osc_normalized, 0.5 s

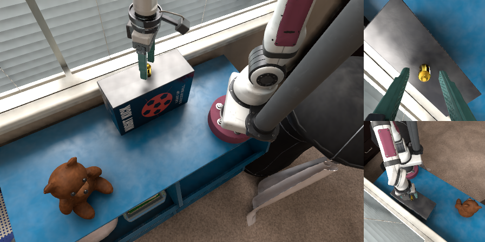R 293 26 209, 1 0 -100, 0 100 0, 52. Camera 153 422 697, 2 -47 -88, -97 -23 10

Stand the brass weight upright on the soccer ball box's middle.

[0.002, 0.005, 0.455, 0.000, 0.000, 0.000, -0.29]
